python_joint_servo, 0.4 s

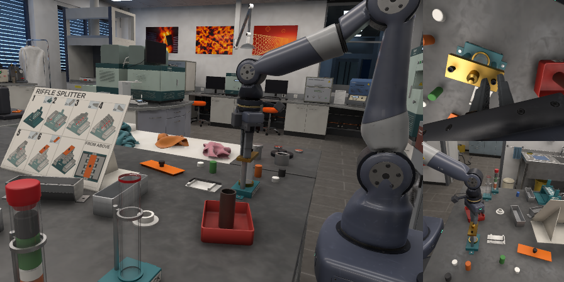R joints -2 12 101 0 68 141, 404 8 129, 0 -1 -100, -66 75 -1, 16. Torso joints 490. Base. Camera 125 781 341, 44 -87 -22, -89 -46 5
arm.servo_j([-0.026, 0.202, 1.758, -0.008, 1.180, 2.455])
arm.gripper.move(0.016)
torso.move(0.490)
base.move(0.000, 0.000, 0.000)

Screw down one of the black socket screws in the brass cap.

arm.servo_j([-0.026, 0.199, 1.760, -0.007, 1.177, 1.477])
